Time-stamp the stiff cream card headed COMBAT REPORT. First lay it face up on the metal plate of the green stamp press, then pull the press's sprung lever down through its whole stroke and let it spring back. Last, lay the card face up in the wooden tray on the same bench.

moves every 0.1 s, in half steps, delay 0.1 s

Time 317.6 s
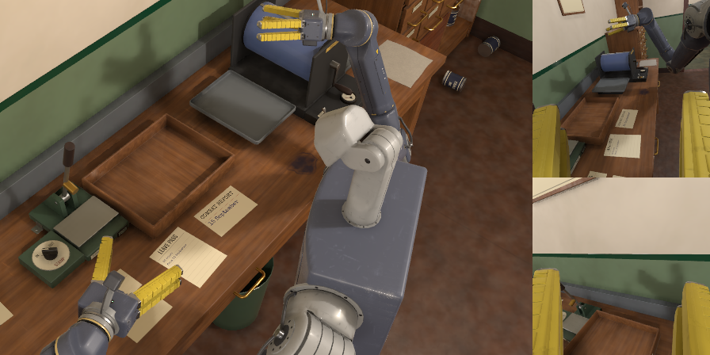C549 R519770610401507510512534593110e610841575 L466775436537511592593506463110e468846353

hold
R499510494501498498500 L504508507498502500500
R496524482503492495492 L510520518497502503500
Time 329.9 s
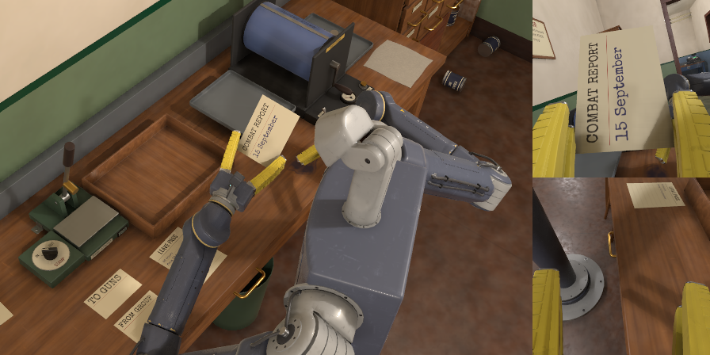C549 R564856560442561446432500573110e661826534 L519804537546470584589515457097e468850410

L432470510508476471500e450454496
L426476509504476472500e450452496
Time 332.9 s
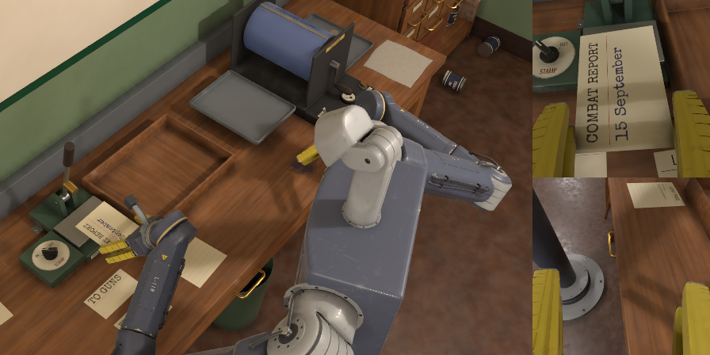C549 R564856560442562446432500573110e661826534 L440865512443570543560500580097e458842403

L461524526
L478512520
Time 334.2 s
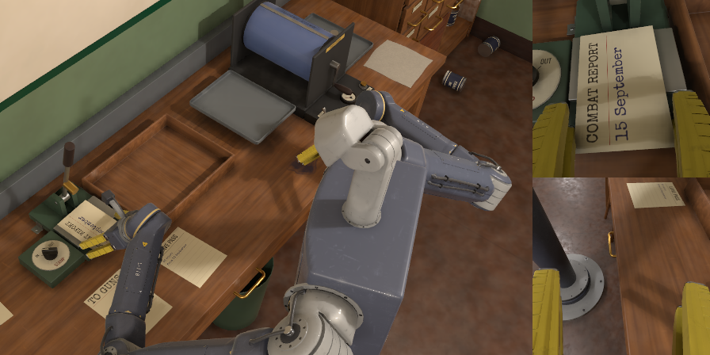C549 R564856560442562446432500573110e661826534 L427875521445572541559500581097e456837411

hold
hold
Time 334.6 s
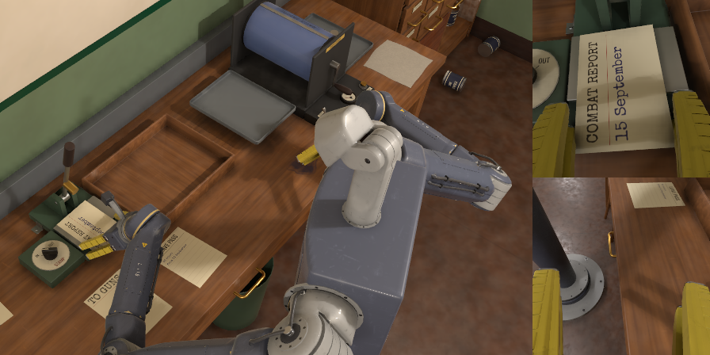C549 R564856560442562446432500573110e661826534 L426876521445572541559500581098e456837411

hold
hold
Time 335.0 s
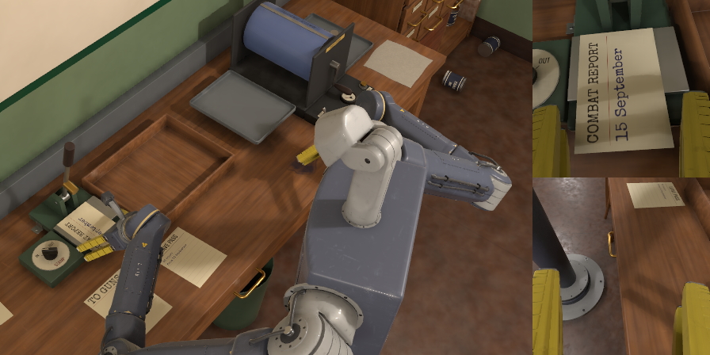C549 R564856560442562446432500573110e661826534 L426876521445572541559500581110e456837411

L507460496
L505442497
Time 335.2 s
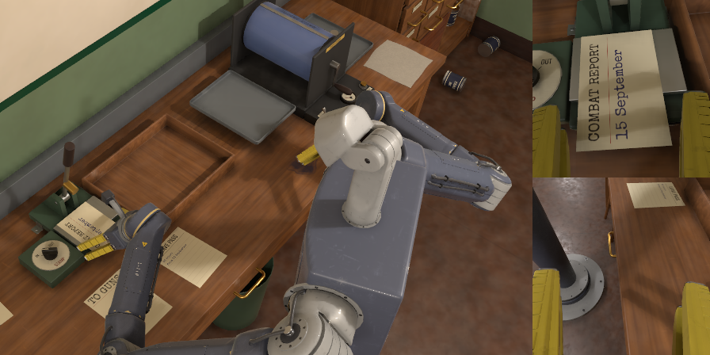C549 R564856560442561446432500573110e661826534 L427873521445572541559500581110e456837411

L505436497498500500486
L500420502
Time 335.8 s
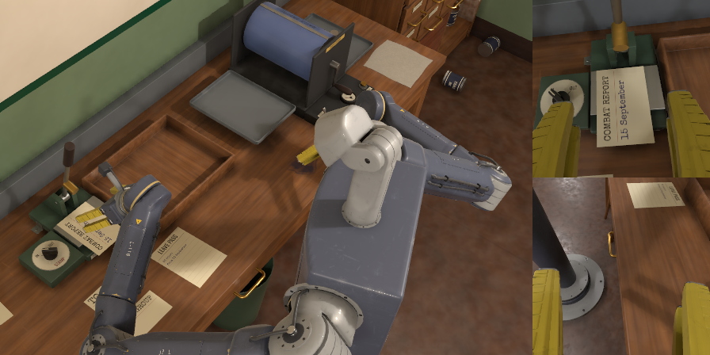C549 R564856560442561446432500573110e661826534 L427847522444572542560500580083e450828414

L491396514500500500483e483454533
R500500500 L483408516500500500500
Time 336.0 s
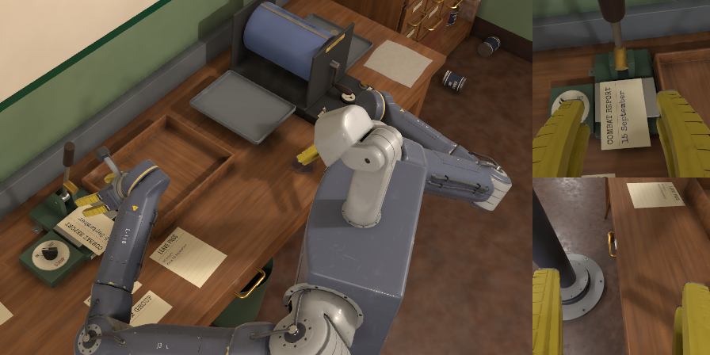C549 R564856560442561446432500573110e661826534 L426836523444571542560500580070e448823417

L473420523500500502490
L464444529
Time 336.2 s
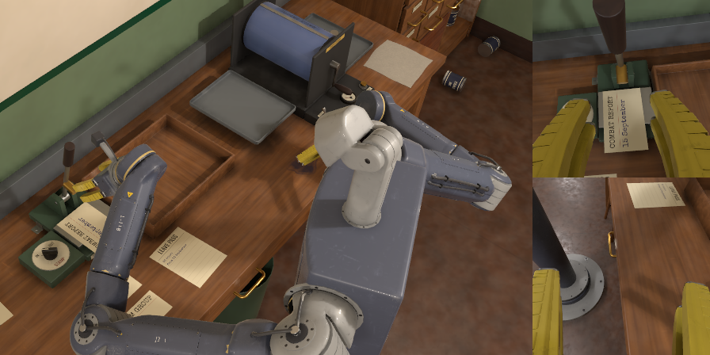C549 R564856560442562446432500573110e661826534 L424826525444571542560500580058e446818420

L458464533500500502496
L453482536
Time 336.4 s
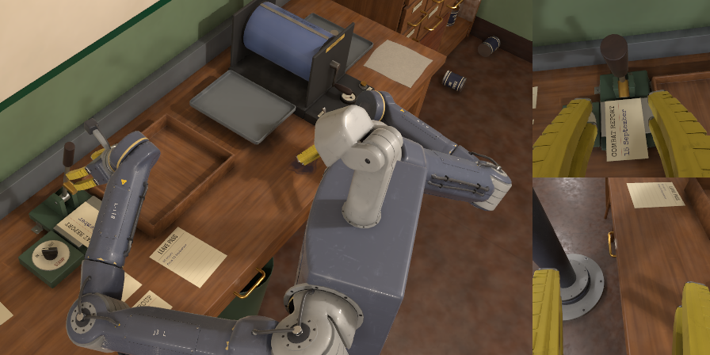C549 R564856560442562446432500573110e661826534 L420821528444571542560500580054e444813423

L449494537502500500497
L453500536
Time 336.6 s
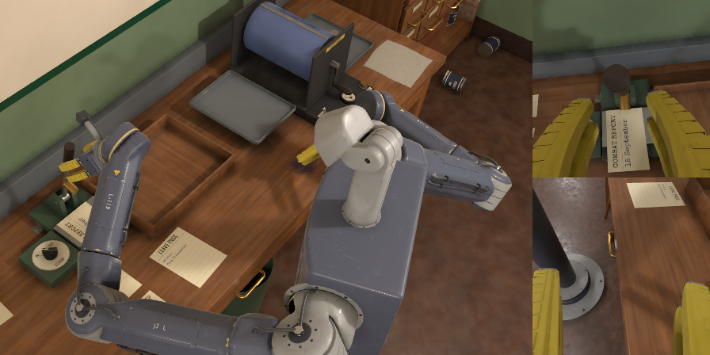C549 R564856560442562446432500573110e661826534 L415819532444571542560500580052e444809426

L462500530
L477500516500500502500
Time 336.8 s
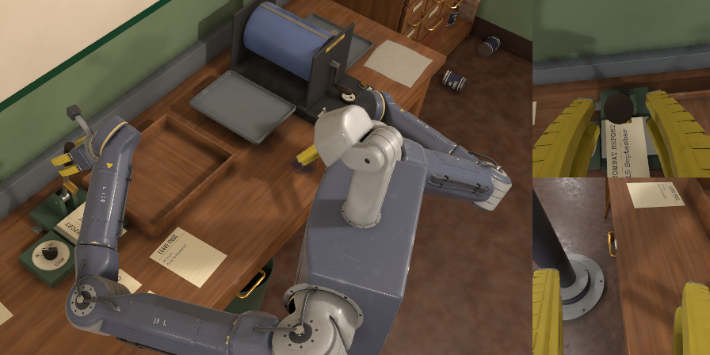C549 R564856560442562446432500573110e661826534 L410820536444571542560500580051e444806429

hold
hold
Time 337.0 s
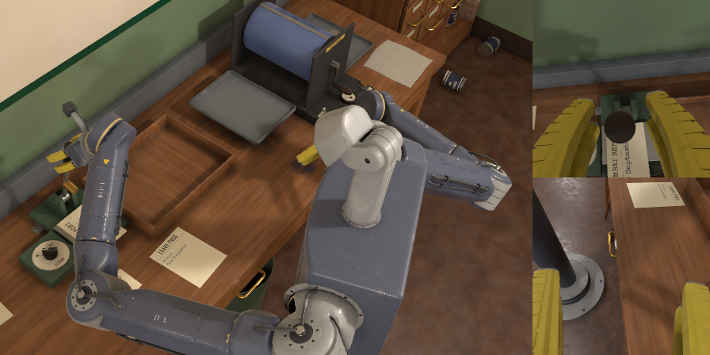C549 R564856560442562446432500573110e661826534 L408819537444571542560500580051e444805431

hold
hold
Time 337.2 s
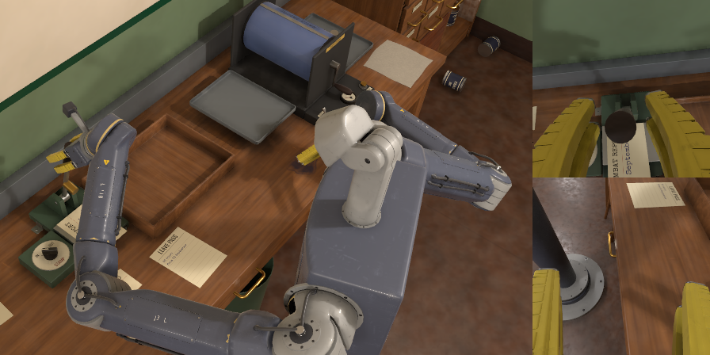C549 R564856560442562446432500573110e661826534 L408819537443571542560500580051e444805430

L500500500500500500460
L500500500500500500460
L500500502500500500460
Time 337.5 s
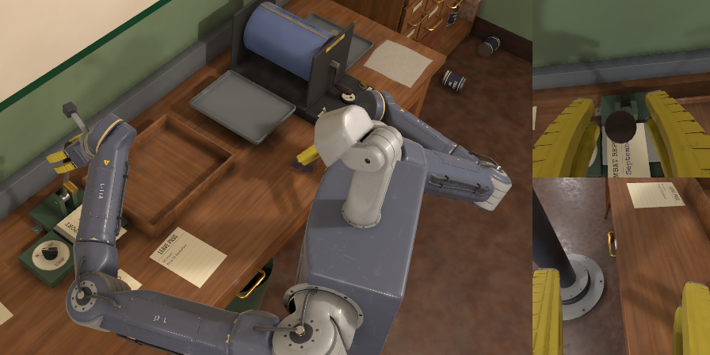C549 R564856560442562446432500573110e661826534 L408819537443571542560500580051e444805430

hold
L500500500500500500466
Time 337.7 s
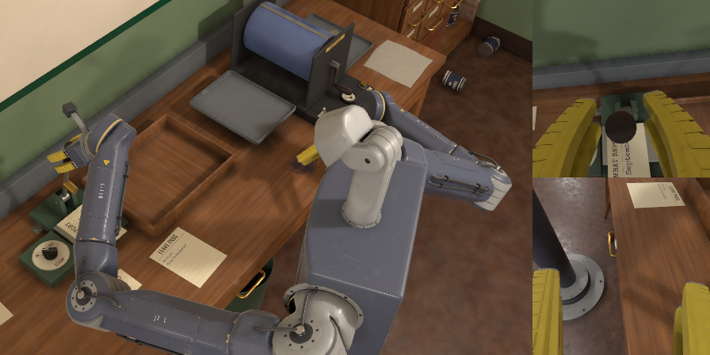C549 R564856560442562446432500573110e661826534 L408819537443571542560500580041e444805430

hold
hold
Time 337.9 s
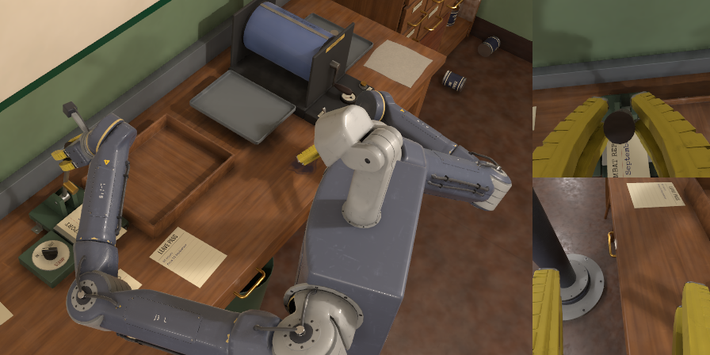C549 R564856560442561446432500573110e661826534 L408819538444571543560500580019e444805431

hold
L500504498
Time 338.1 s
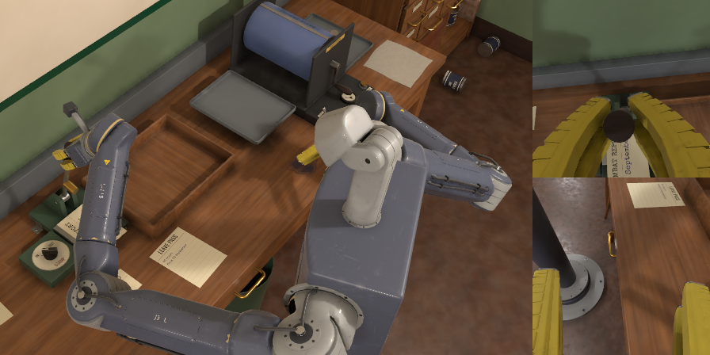C549 R564856560442561446432500573110e661826534 L408819537444571543560500580016e444805431

L512510489
L529518477
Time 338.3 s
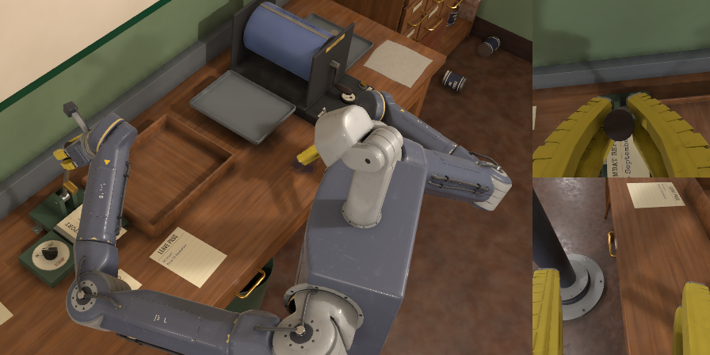C549 R564856560442561446432500573110e661826534 L409819537444571543560500580014e444805430

L547530464500500502500
L557540456503500503500e511558458
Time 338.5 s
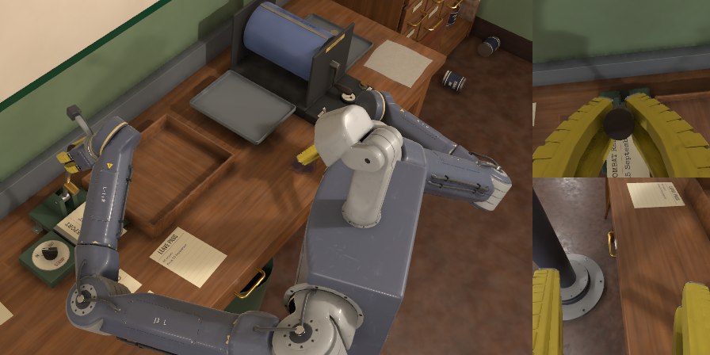C549 R564856560442561446432500573110e661826534 L412820535444571543560500580011e444807428

L561550453506500507500e516570453
L559558453507500511504e520572448
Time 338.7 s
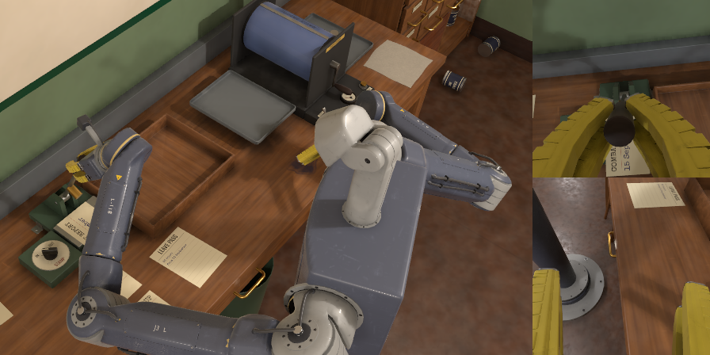C549 R564856560442561446432500573110e661826534 L418824530442569543560500580010e445813424

L555566456509500512500
L550574461509500512500
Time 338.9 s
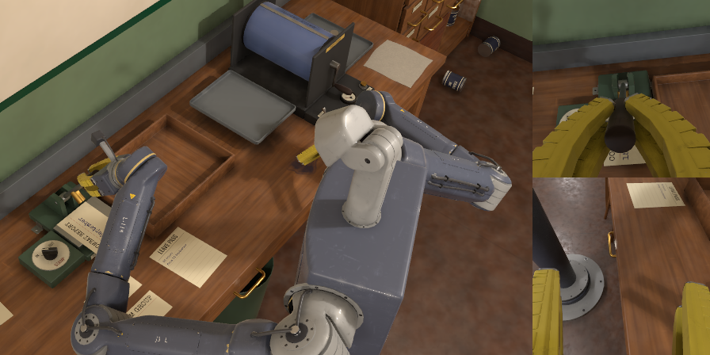C549 R564856560442561446432500573110e661826534 L424829526439565545560500580009e447821419

L545580465510500514500
L538584470510500514500
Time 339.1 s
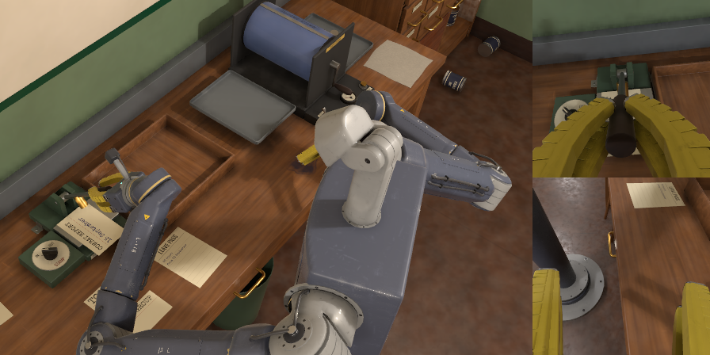C549 R564856560442561446432500573110e661826534 L428835522437562547560500580009e450828413

L533588474511500514500
L527590477510500514500
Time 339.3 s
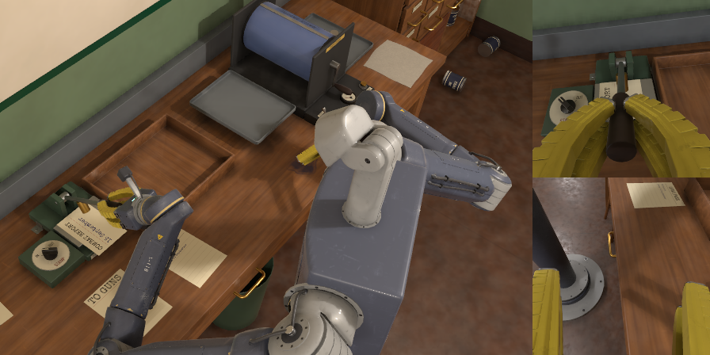C549 R564856560442561446432500573110e661826534 L434845518433555550560500580008e453834408

L521590483509500512500
L514582489509502510500
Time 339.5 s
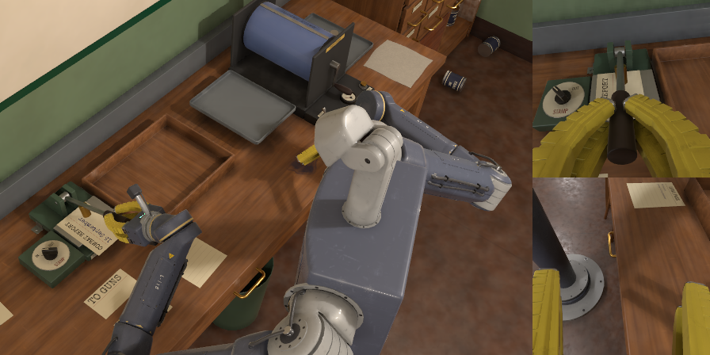C549 R564856560442561446432500573110e661826534 L437854516430549552560500580008e456840403

L508564492506502507500
L505546495503500503490
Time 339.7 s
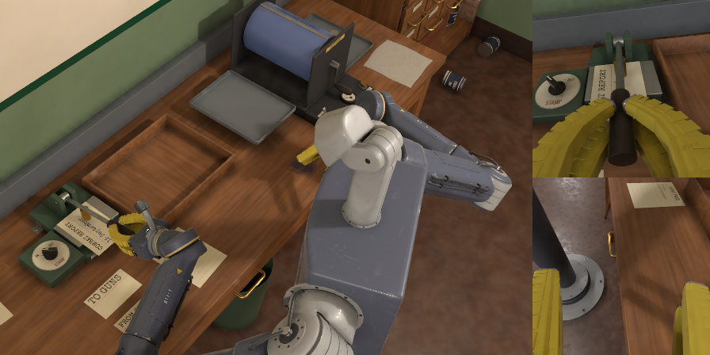C549 R564856560442561446432500573110e661826534 L438862515428543554560500580007e458843400

L503534495500500502500
L503530495500500500500
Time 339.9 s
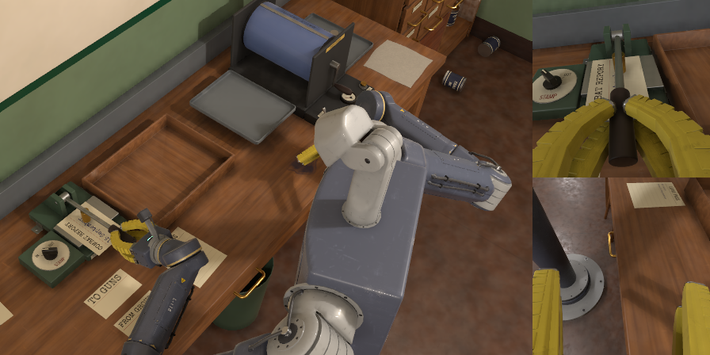C549 R564856560442562446432500573110e661826534 L438866515427541555560500580007e460845398

L503522495
L505514495497500497500
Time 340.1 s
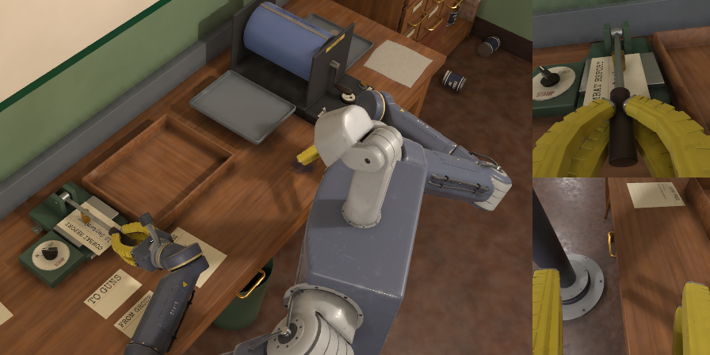C549 R564856560442562446432500573110e661826534 L438869515426538556560500580007e461846398

hold
hold
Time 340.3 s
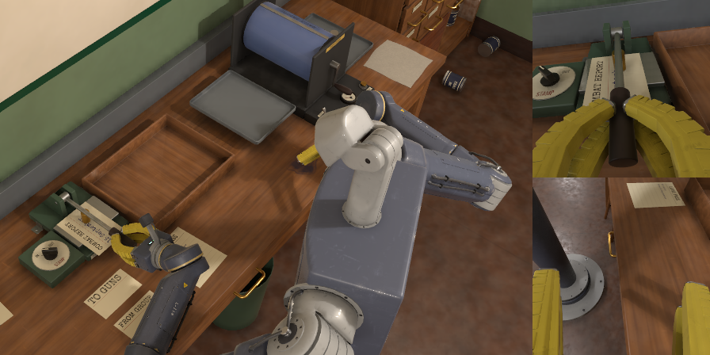C549 R564856560442562446432500573110e661826534 L438869515426538556560500580007e461846398

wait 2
L500500500500500500500
hold
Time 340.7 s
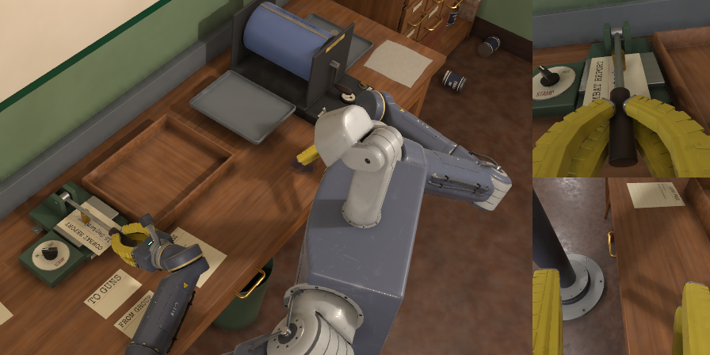C549 R564856560442561446432500573110e661826534 L438869515426538556560500580007e461846398

hold
hold
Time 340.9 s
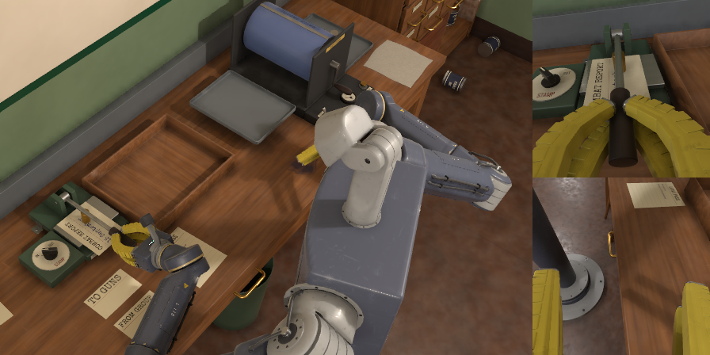C549 R564856560442561446432500573110e661826534 L438869515426537556560500580007e461846398

L500500500500500500500
hold
hold
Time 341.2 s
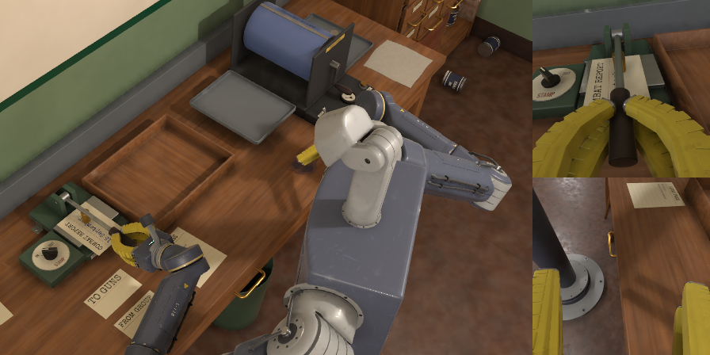C549 R564856560442562446432500573110e661826534 L438868515426536556560500580007e461846398

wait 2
L500504500500500498540
L500504500500500498540
L500504500498500499540
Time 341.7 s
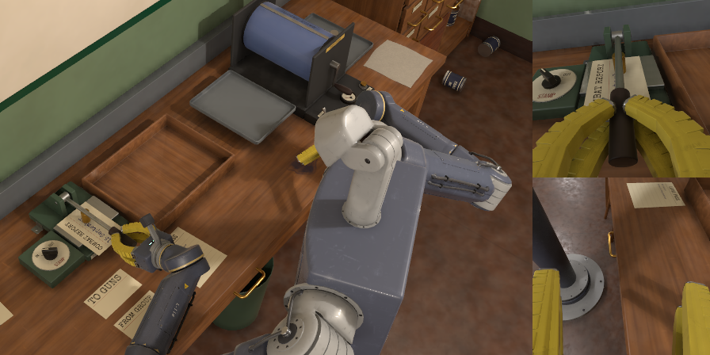C549 R564856560442562446432500573110e661826534 L438868515426536556560500580007e461846398

L500502500498500499540
L498500500500500498539
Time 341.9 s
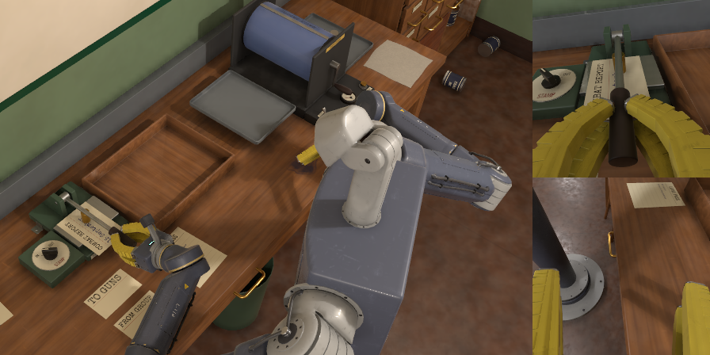C549 R564856560442562446432500573110e661826534 L438868515426536556560500580019e461846398

hold
L500500500
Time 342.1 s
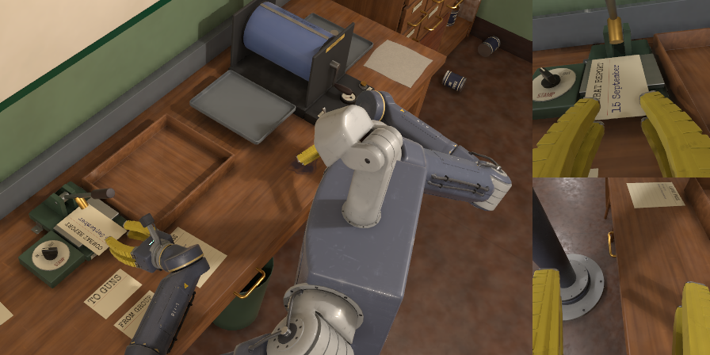C549 R564856560442562446432500573110e661826534 L438869515426537556560500580047e461846398

hold
hold
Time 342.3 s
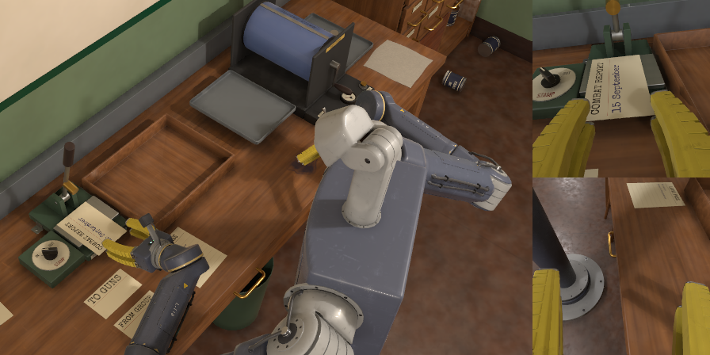C549 R564856560442562446432500573110e661826534 L438869515426537556560500580061e461846398

hold
L492508502489500486515
L486512501479500474531
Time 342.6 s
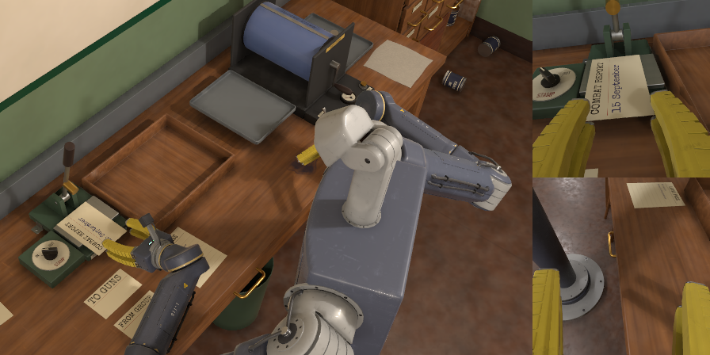C549 R564856560442562446432500573110e661826534 L438869515426537556560500580061e461846398

L482506504479500470500
L481500507479500472540
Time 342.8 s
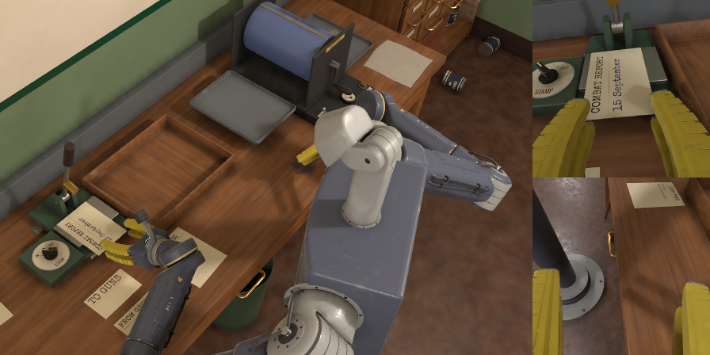C549 R564856560442562446432500573110e661826534 L437870515430547553560500580061e459844400

L481498509479500472539
L481502509479500474529
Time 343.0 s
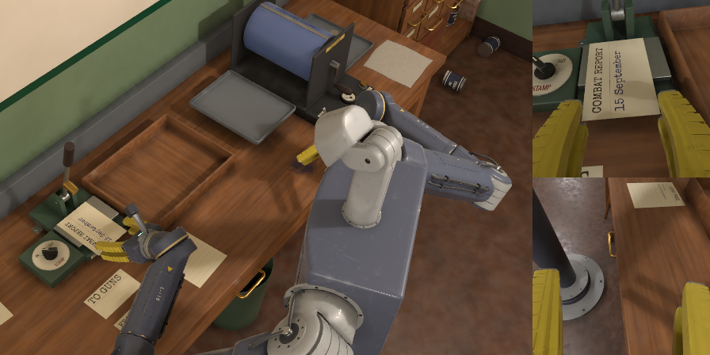C549 R564856560442562446432500573110e661826534 L435870516435558549560500580081e457841402

L478508511488500482500
L471512517494500491500
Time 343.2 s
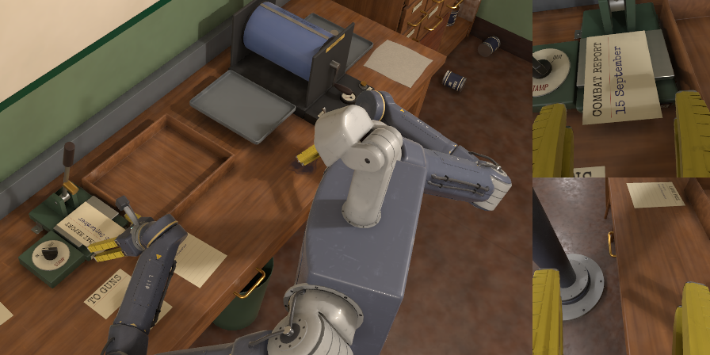C549 R564856560442562446432500573110e661826534 L433870516441567545561500580108e455838405

L474520519
L477522516
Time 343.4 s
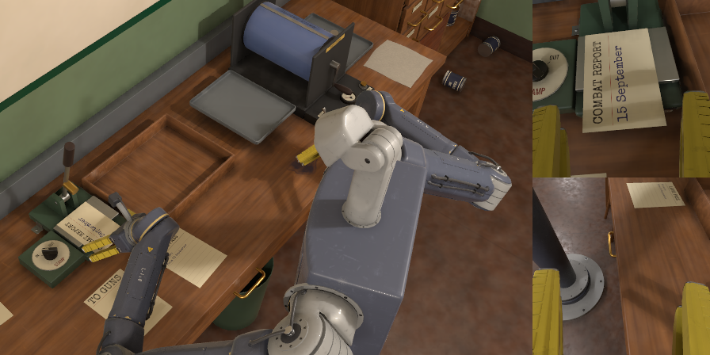C549 R564856560442562446432500573110e661826534 L430872518444571543561500580110e454836407

L484524510
L489520507
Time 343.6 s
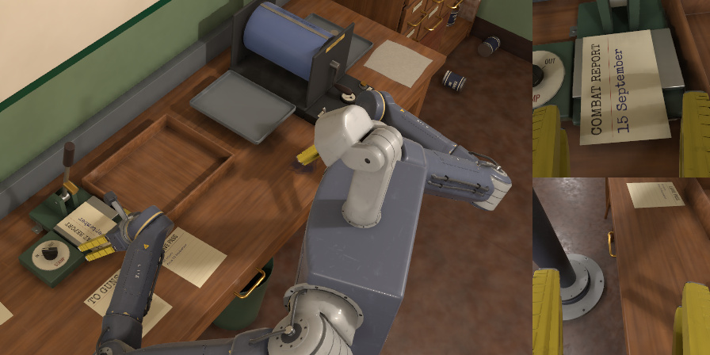C549 R564856560442562446432500573110e661826534 L427874520444571543560500580110e454835409

L497512505
hold
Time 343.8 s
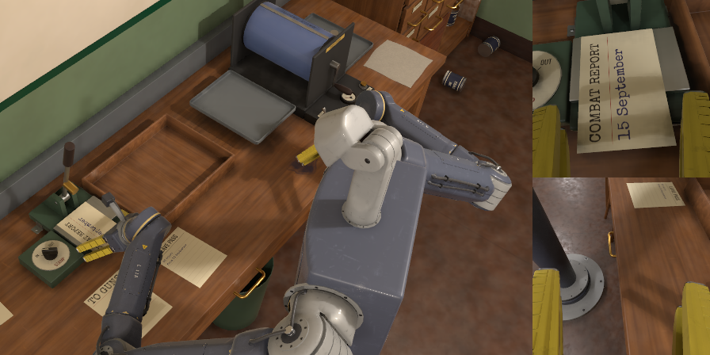C549 R564856560442562446432500573110e661826534 L426876521444571542560500580110e454835410

L498502500
hold
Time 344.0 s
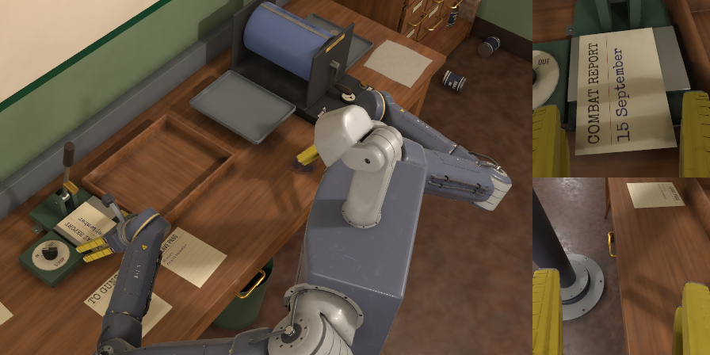C549 R564856560442562446432500573110e661826534 L426877521444571543561500580110e454835410

L498502500500498502490
L500502500500498502490
